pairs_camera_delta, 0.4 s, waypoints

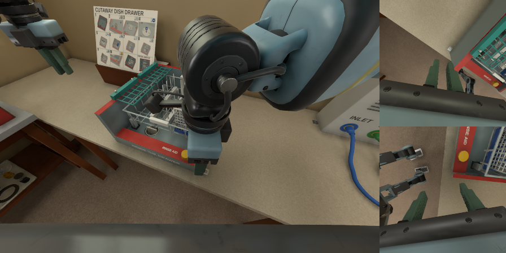R 21 65 295, -1 64 77, 4 -77 64, 68. L -402 -181 404, 0 65 76, 100 -2 1, 16. Base. Camera 501, 0 -65 -76

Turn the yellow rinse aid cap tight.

R: position x=+3 y=+1 z=-12 rotation rx=-0.1 ry=+0.1 rz=+0.0 grip=+3 | L: position x=+0 y=+0 z=+0 rotation rx=-0.1 ry=-0.1 rz=+0.1 | base forward=+0 left=+0 turn_left=+0.0
